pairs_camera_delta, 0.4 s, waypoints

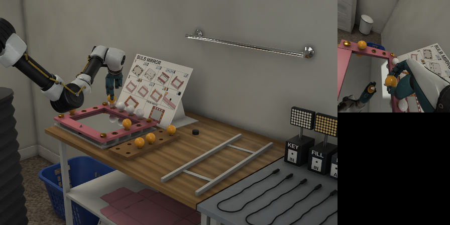R -258 -75 2074, 0 94 33, -22 -32 92, 28, tips 15 25 124, 24 66 125, 7 68 125, -10 43 56, -22 41 51. Base. Camera 779, -1 -94 -34

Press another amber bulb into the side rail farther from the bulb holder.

position x=-123 y=-26 z=+93 rotation rx=+0.1 ry=-0.1 rz=-0.1 grip=-14 thumb thumb_x=+4 thumb_y=+33 thumb_z=-12 index index_x=-3 index_y=-14 index_z=-5 middle middle_x=-1 middle_y=-18 middle_z=-8 ring ring_x=+0 ring_y=+0 ring_z=+0 little little_x=+0 little_y=+0 little_z=+0
